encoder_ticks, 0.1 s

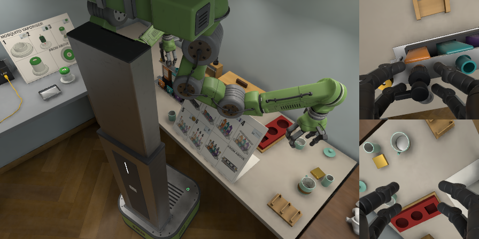R joints 69 -14 68 62 111 159 -89, 228 -579 236, 0 0 -100, -65 76 0, 56, tips 18 -36 146, 18 36 147, -18 36 147, -18 -36 146. L joints 2 -35 82 54 135 127 -167, 437 211 161, 0 0 -100, -49 -87 0, 39, tips 19 27 146, 18 -27 146, -18 -27 146, -18 27 147. Torso joints 829. Base. Camera -528 -538 1039, 54 38 -75, 57 -82 -1
2833,1894,2827,2749,3310,3853,1038,56,18,-36,146,18,36,147,-18,36,147,-18,-36,146,2075,1646,2982,2666,3586,3488,154,39,19,27,146,18,-27,146,-18,-27,146,-18,27,147,829,0,0,2048

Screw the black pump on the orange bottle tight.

2833,1894,2826,2749,3310,3853,1038,57,18,-36,146,18,36,147,-18,36,147,-18,-37,146,2075,1658,2953,2695,3578,3503,321,38,19,27,146,18,-28,146,-18,-27,147,-18,27,147,829,0,0,2048
